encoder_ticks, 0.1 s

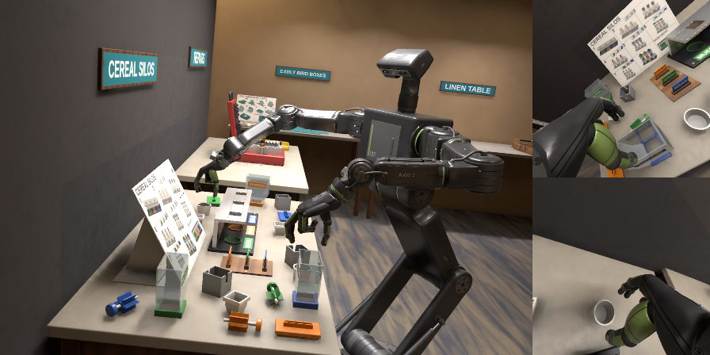R joints 89 54 -114 77 -125 64 -85, 571 -459 97, -1 0 -100, 57 -82 -1, 68, tips 14 6 125, 24 88 126, 6 89 125, -10 40 66, -21 39 60. L joints 83 67 -90 97 83 -47 7, 535 310 181, 1 -1 -100, -90 43 -1, 68, tips 15 -5 124, 24 -88 125, 6 -88 125, -10 -40 66, -22 -39 59. Torso joints 424. Base. Camera 1152 1339 605, -41 -88 -22, -91 40 10
3060,2661,756,2924,623,2773,1078,68,14,6,125,24,88,126,6,89,125,-10,40,66,-21,39,60,2996,2808,1026,3156,2989,1515,2125,68,15,-5,124,24,-88,125,6,-88,125,-10,-40,66,-22,-39,59,424,0,0,2048

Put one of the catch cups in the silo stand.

3047,2652,754,2905,615,2763,1090,68,14,5,125,24,88,126,6,89,125,-10,40,66,-21,39,60,2996,2808,1026,3156,2989,1515,2125,68,15,-6,124,24,-88,125,6,-88,125,-10,-41,65,-21,-39,59,425,0,0,2048
